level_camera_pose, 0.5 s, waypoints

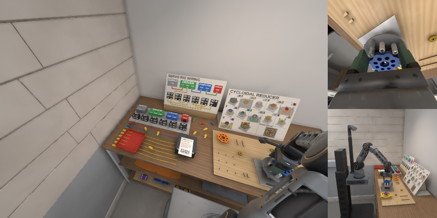R 558 585 241, 0 100 0, 59 0 81, 74. Base. Head 18 42. Camera 697, 0 67 74, 100 0 0
R639646310500600500559500581074 B500500500 E500500

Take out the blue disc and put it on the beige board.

R640634315500600500552500585072
